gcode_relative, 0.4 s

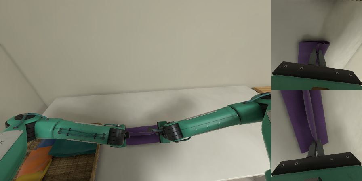R 489 -182 42, 50 12 -85, 86 -1 51, 5. L 485 35 42, 49 -11 -86, 87 4 49, 7. Base. Head -5 36. Camera 142 -8 646, 80 -7 -59, -9 -100 0

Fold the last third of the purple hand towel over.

T1 G91 G1 X-3.8 Y0.0 Z3.6 A0.1 B6.2 C0.5 S21.9
T2 G91 G1 X-3.7 Y0.8 Z3.8 A0.0 B6.1 C-0.5 S22.7
